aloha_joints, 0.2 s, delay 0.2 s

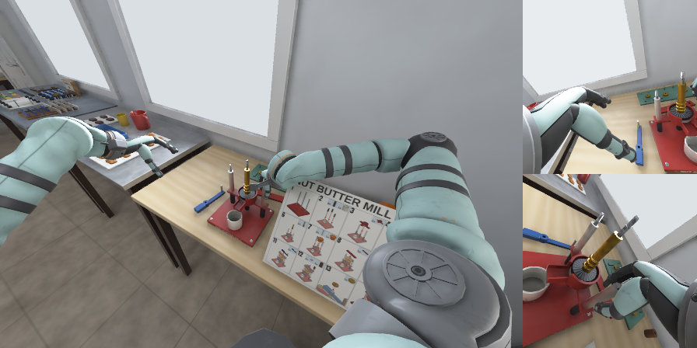R joints 65 89 -68 131 73 -85 118, 450 -313 990, 4 3 -100, 92 -38 3, 28, tips 12 19 104, 20 60 105, 5 60 105. L joints 79 24 -39 66 100 -70 35, 602 -67 1108, -17 -48 -86, -79 59 -17, 81, tips 13 9 103, 20 -87 105, 5 -88 106. Torso joints 272. Base. Head -34 34. Camera 117 -51 1411, 63 -46 -63, -55 -83 5
[1.381, 0.422, -0.681, 1.149, 1.746, -1.226, 0.617, 1.00, 0.013, 0.009, 0.103, 0.020, -0.087, 0.105, 0.005, -0.088, 0.106, 1.142, 1.553, -1.182, 2.294, 1.270, -1.488, 2.054, 0.35, 0.012, 0.019, 0.104, 0.020, 0.060, 0.105, 0.005, 0.060, 0.105, 0.272, 0.000, 0.000, 0.000, -0.590, 0.602]

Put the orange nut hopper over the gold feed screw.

[1.381, 0.422, -0.681, 1.150, 1.746, -1.226, 0.617, 1.00, 0.012, 0.010, 0.103, 0.020, -0.089, 0.105, 0.005, -0.089, 0.105, 1.164, 1.562, -1.170, 2.296, 1.309, -1.501, 2.044, 0.37, 0.013, 0.018, 0.104, 0.020, 0.062, 0.105, 0.005, 0.061, 0.105, 0.272, 0.000, 0.000, 0.000, -0.590, 0.602]
